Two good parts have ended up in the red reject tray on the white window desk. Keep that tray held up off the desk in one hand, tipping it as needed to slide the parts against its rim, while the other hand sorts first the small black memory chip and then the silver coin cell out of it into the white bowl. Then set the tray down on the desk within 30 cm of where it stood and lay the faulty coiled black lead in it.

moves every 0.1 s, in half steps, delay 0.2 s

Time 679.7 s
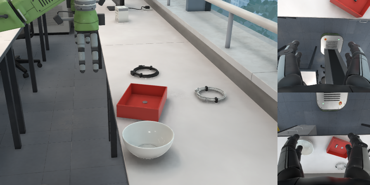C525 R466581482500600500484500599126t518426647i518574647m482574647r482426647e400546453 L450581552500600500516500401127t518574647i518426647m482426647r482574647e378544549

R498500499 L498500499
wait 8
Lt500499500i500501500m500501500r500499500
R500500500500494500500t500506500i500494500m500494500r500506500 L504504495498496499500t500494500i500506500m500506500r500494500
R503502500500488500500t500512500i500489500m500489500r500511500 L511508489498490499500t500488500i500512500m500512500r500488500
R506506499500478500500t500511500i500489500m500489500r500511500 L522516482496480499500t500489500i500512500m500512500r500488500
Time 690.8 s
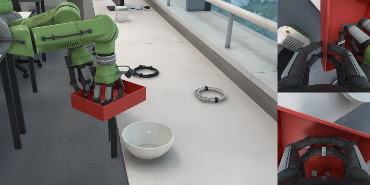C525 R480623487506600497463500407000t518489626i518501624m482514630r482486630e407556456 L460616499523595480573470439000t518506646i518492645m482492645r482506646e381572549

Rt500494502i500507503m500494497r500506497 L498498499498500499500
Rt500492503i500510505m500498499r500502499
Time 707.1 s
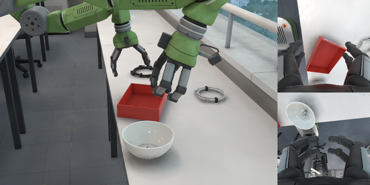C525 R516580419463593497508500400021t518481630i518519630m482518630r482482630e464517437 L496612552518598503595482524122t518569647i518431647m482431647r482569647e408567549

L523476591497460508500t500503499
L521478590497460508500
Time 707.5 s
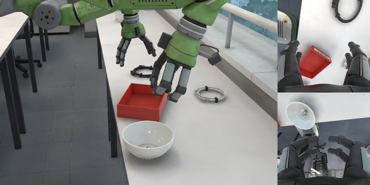C525 R516580419463593497508500400021t518481630i518519630m482518630r482482630e463517437 L501608570511599505586488550127t518574646i518426647m482426646r482574646e418562554

L521476590496460505500
L521476590495460506500
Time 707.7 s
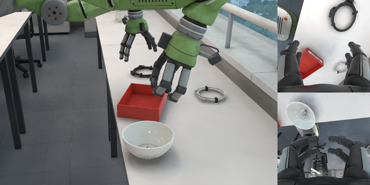C525 R516580419463593497508500400021t518481630i518519630m482518630r482482630e463517437 L504606580508600506579490561127t518574646i518426647m482426646r482574646e423559558

L523474591495462504500
L521476590495462504500
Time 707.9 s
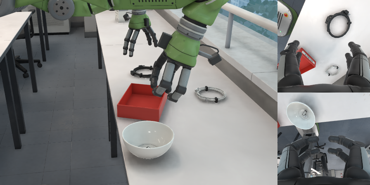C525 R516580419463593497508500400021t518481630i518519630m482518630r482482630e463517437 L506603589505600505569493572127t518574646i518426647m482426646r482574646e428556563

L519478583495464504500
L515480572496468502500
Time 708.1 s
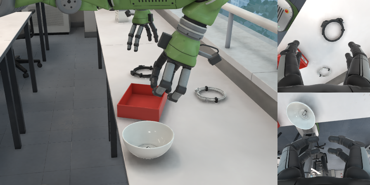C525 R516580419463593497508500400021t518481630i518519630m482518630r482482630e463517437 L509601598503600503559496581127t518574646i518426647m482426646r482574646e434551568

L511484551497478500500
L505490532500486500500
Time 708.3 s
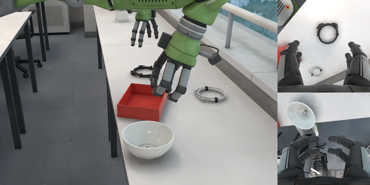C525 R516580419463593497508500400021t518481630i518519630m482518630r482482630e463517437 L511599606500600500548499588127t518574646i518426647m482426646r482574646e439546574

L502494514500494500500
hold
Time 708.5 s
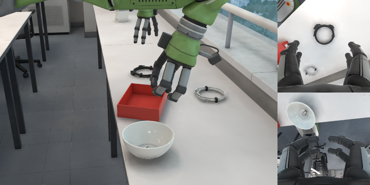C525 R516580419463593497508500400021t518481630i518519630m482518630r482482630e463517437 L512598611500600499542501591127t518574646i518426647m482426646r482574646e441542578

hold
hold
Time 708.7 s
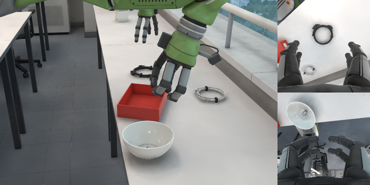C525 R516580419463593497508500400021t518481630i518519630m482518630r482482630e463517437 L512598613500600499540501592127t518574646i518426647m482426646r482574646e442540579

hold
R497502500 L497502500
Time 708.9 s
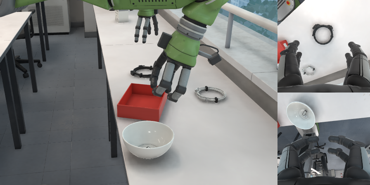C525 R516580419462593497508500400021t518481630i518519630m482518630r482482630e463517437 L512598612500600500540500592127t518574646i518426647m482426646r482574646e442540579

R497514500e503516500 L497514500e502514501
R497530500e504534501 L496530499e502530501
R496546502e504550501 L496546499e503548500
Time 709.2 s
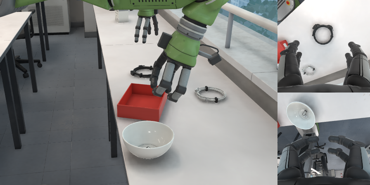C525 R516581419462593497508500400021t518481630i518519630m482518630r482482630e463517437 L512598612500600500540500591127t518574646i518426647m482426646r482574646e442540579

R497554500e504556501 L498554499e504550501
R497562500e504560501 L498560499e504552501
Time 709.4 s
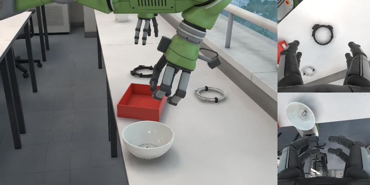C525 R516584419463593497508500400021t518481630i518519630m482518630r482482630e463520437 L512601612500600500540500592127t518574646i518426647m482426646r482574646e442543579

R497556500e506554499 L498554499e503548500
R496546499e503548500 L497546500e503544500
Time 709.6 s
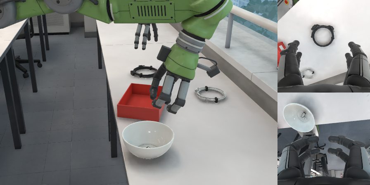C525 R516589419462593497508500400021t518481630i518519630m482518630r482482630e463526437 L512607612500600500540500592127t518574646i518426647m482426646r482574646e442549579

R496540499e503544500 L497540500e503540500
R496534499e504538501 L497532500e504538501
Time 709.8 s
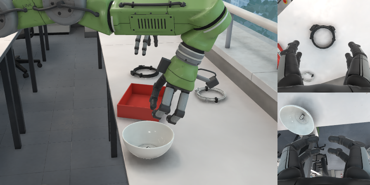C525 R516596419462593497508500400021t518481630i518519630m482518630r482482630e464532437 L512613612500600500540500592127t518574646i518426647m482426646r482574646e442554579

R497518500e504524501 L497518500e504528501
Le504512501
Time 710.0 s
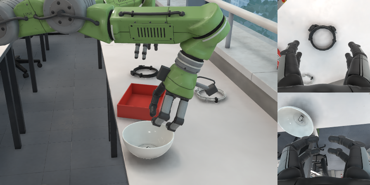C525 R516599419462593497508500400021t518481630i518519630m482518630r482482630e463537437 L512616612500600500540500592127t518574646i518426647m482426646r482574646e442559579

hold
hold
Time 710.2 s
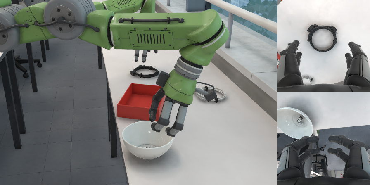C525 R516603419462593497508500400021t518481630i518519630m482518630r482482630e463539437 L512620612500600500540500591127t518574646i518426647m482426646r482574646e442563579

hold
L497500498
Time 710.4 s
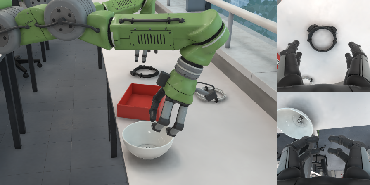C525 R516602419463593497508500400021t518481630i518519630m482518630r482482630e463539437 L512620613500600500540500592127t518574646i518426647m482426646r482574646e442563579

L497510498500498500500
L492522497500496500500
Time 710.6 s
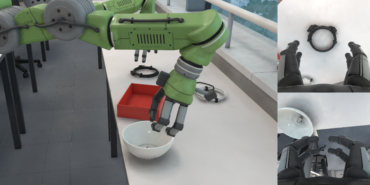C525 R516603419463593497508500400021t518481630i518519630m482518630r482482630e463539437 L512620613500600500540500592127t518574646i518426647m482426646r482574646e442563579

L491544495500492500500
L489562494501492498500
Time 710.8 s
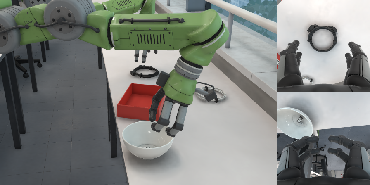C525 R516603419462593497508500400021t518481630i518519630m482518630r482482630e463540437 L512621612500600500540500592127t518574646i518426647m482426646r482574646e442563579

L491566495501494498500
L492560497t500496500i500503500m500503500r500497500
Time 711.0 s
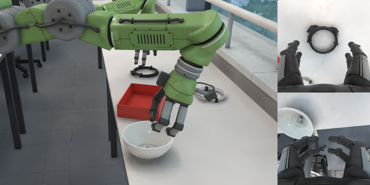C525 R516603419462593497508500400021t518481630i518519630m482518630r482482630e463540437 L512623612500600500539500592127t518574646i518426647m482426646r482574646e442565578

L496544499t500490501i500508500m500509500r500491500
L498528499t500488501i500511500m500512500r500488500
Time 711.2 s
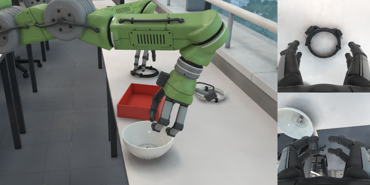C525 R516603419463593497508500400021t518481630i518519630m482518630r482482630e463540437 L511632612500600500536500593127t518574646i518426647m482426646r482574646e441567578

L497512500t500495501i500503501m500504501r500496501
Lt500488502i500519503m500519503r500481503
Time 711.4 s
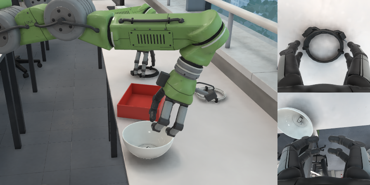C525 R516603419462593497508500400021t518481630i518519630m482518630r482482630e463540437 L511637611500600500535500594124t518570647i518430647m482430647r482570647e441568578

L496500499500500500500t500476502i500537502m500538502r500462502
Lt500468501i500548498m500550498r500450498
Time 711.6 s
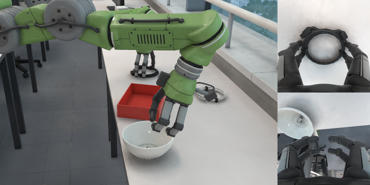C525 R516603419462593497508500400021t518481630i518519630m482518630r482482630e463540437 L511639611500600500535500594112t518564647i518436647m482435647r482565647e441568578

Lm500550498
hold
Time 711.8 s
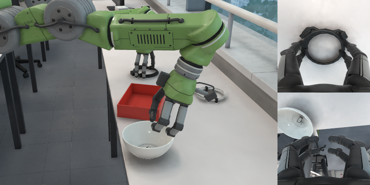C525 R516603419462593497508500400021t518481630i518519630m482518630r482482630e463540437 L511639611500600500535500594106t519561648i518440649m482437648r482562648e441568578

hold
hold
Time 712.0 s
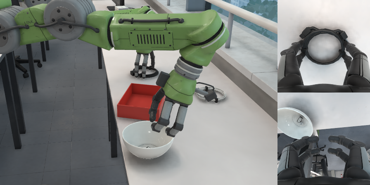C525 R516603419462593497508500400021t518481630i518519630m482518630r482482630e463540437 L511639611500600500535500594104t519560648i518440649m482438648r482562648e441568578

L497488500t499471500i500544498m500548498r500453498
L497472500t499472500i500543498m500547498r500454498
L500444500t499473501i500542499m500546499r500455499
L496424495t499474500i500541499m500544499r500456499
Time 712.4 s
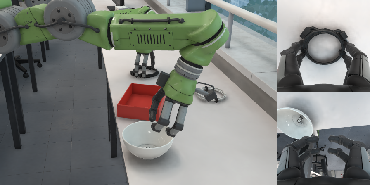C525 R516603419462593497508500400021t518481630i518519630m482518630r482482630e463540437 L510638611500600500535500594104t519560648i518440649m482438648r482562648e441568578

L498416470500498500500t499475501i500540500r500457500
L496428441i500539500m500543500r500458500
